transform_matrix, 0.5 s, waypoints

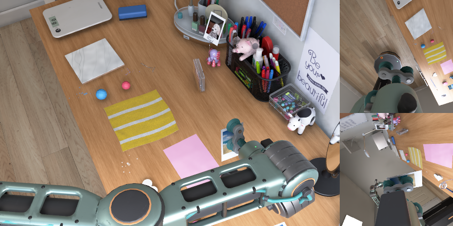R 430 -685 978, 68 69 -27, -28 -10 -96, 0. L 557 -32 1124, 0 0 -100, 0 -100 0, 40. Camera -65 -769 1707, 55 25 -79, 33 -94 -7
right matrix: 0.684 -0.275 0.676 0.430 -0.720 -0.102 0.687 -0.685 -0.120 -0.956 -0.268 0.978; gripper: 0.000
left matrix: 1.000 0.000 0.000 0.557 0.000 -1.000 0.001 -0.032 0.000 -0.001 -1.000 1.124; gripper: 0.040

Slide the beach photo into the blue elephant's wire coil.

right matrix: 0.782 -0.133 0.609 0.419 -0.623 -0.131 0.771 -0.693 -0.023 -0.982 -0.185 0.981
left matrix: 1.000 0.000 0.000 0.556 0.000 -1.000 0.000 -0.032 0.000 0.000 -1.000 1.124
